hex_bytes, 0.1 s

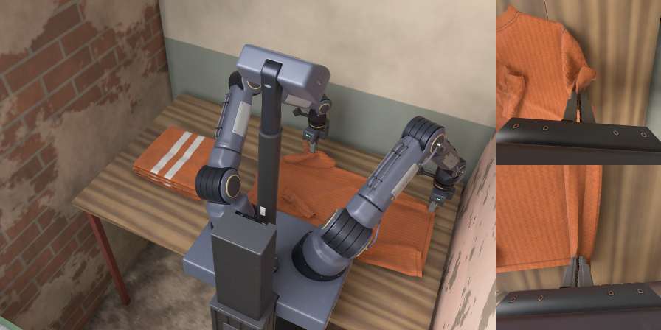R 661 1288 1056, -1 100 0, 45 1 89, 3. L 253 1223 1300, 0 100 -1, 63 0 78, 4. Base. Camera 1340, 0 71 70, 100 0 0

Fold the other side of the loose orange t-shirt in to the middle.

8007B27EE800800800FFF7E27387D9806807758F88800800800
